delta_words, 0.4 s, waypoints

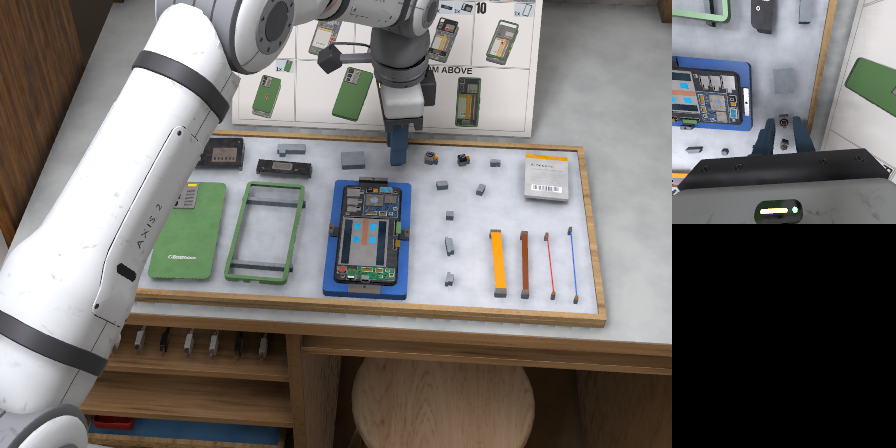R 70 870 978, 0 100 0, -8 0 100, 25. Base. Camera 912, -1 72 69, 100 1 0

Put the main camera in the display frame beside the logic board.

R down 4 close 25 B500500500
